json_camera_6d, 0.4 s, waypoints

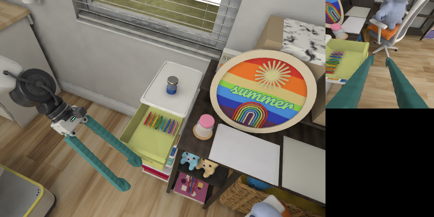R -122 232 730, 54 69 48, -38 71 -59, 66. Camera 774, 7 -62 -78
{"arm": {"position": [-0.122, 0.232, 0.730], "rotation": [0.748, -0.136, -0.649, -0.384, 0.709, -0.592], "gripper": 0.066}}

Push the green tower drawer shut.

{"arm": {"position": [-0.120, 0.229, 0.733], "rotation": [0.750, -0.135, -0.648, -0.383, 0.710, -0.591], "gripper": 0.066}}
